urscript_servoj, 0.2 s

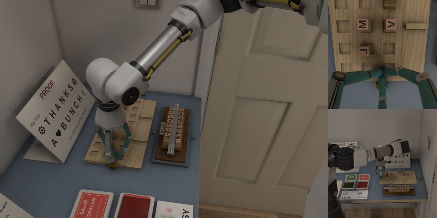R joints 80 38 -117 103 73 -60 -101, 523 -160 27, -1 0 -100, -99 12 1, 1, tips 0 -7 200, 6 3 200, -6 4 200. Torso joints 488. Base. Camera 138 265 691, 36 -68 -64, -86 -50 5
servoj([1.3965, 0.6547, -2.0477, 1.7938, 1.2727, -1.0478, -1.7636])
rq_move(253)
set_thumb([0.000, -0.007, 0.200])
set_index([0.006, 0.003, 0.200])
set_middle([-0.006, 0.004, 0.200])
set_torso([0.488])
set_base([0.000, 0.000, 0.0000])

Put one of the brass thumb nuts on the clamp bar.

servoj([1.3916, 0.6458, -2.0482, 1.8028, 1.2590, -1.0500, -1.7408])
rq_move(255)
set_thumb([0.000, -0.006, 0.200])
set_index([0.005, 0.002, 0.200])
set_middle([-0.005, 0.003, 0.200])
set_base([0.000, 0.000, -0.0002])
